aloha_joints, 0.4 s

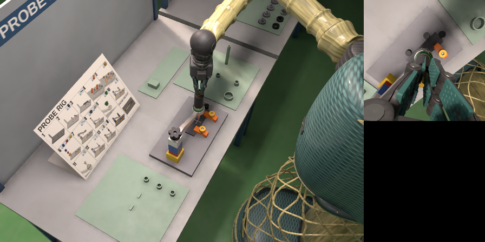R joints 94 47 90 124 94 90 -31, 590 -116 236, 0 1 -100, -95 -32 0, 9. Torso joints 751. Base. Camera 401 727 1281, 16 -53 -83, -95 -31 1
[1.638, 0.824, 1.569, 2.172, 1.641, 1.576, -0.547, 0.08, 0.751, 0.000, 0.000, 0.000]

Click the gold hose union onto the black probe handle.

[1.646, 0.821, 1.570, 2.173, 1.645, 1.581, -0.543, 0.00, 0.752, 0.000, 0.000, 0.000]
